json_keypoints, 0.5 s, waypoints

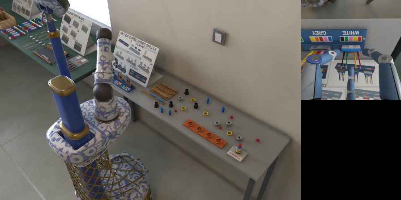R 433 409 851, 14 0 -99, 51 86 7, 61, tips 0 -39 147, 35 20 148, -31 18 147. Base. Camera -623 -1100 2099, 52 55 -66, 70 -72 -4
{"arm": {"points": [416.5, 409.2, 970.0, 412.8, 374.2, 848.5, 453.7, 443.3, 854.0], "thumb": [0.0, -38.8, 147.0], "index": [35.1, 20.4, 148.4], "middle": [-30.6, 17.8, 146.6]}, "base": [0.0, 0.0, 0.000]}

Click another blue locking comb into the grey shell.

{"arm": {"points": [414.2, 409.5, 987.5, 409.4, 371.7, 865.8, 453.1, 445.7, 871.6], "thumb": [0.0, -40.8, 147.0], "index": [36.1, 21.1, 146.3], "middle": [-35.1, 20.8, 146.5]}, "base": [-0.1, 0.0, 0.000]}
